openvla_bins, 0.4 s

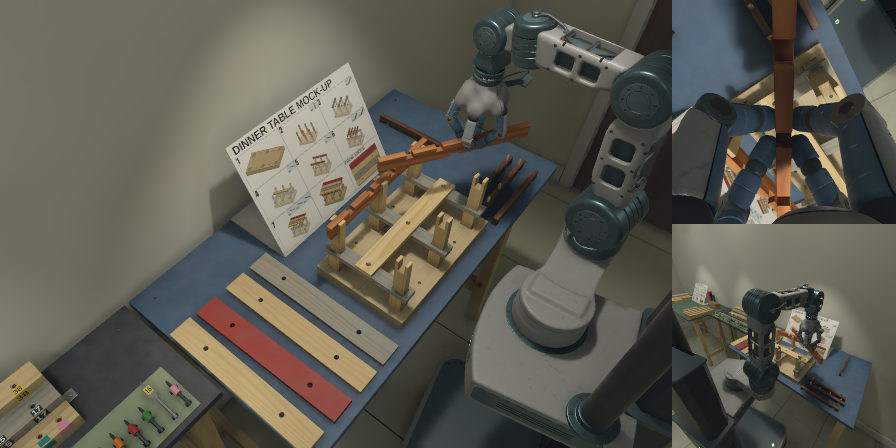R 300 -187 1212, 1 64 77, -46 68 -57, 19, tips 0 -19 156, 19 0 156, 0 19 156, -20 0 156. Base. Camera 1881, 0 -65 -76

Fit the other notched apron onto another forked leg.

95 168 94 127 91 83 7 128 128 128 128 128 128 128 128 128 128 128 127 128 128 128
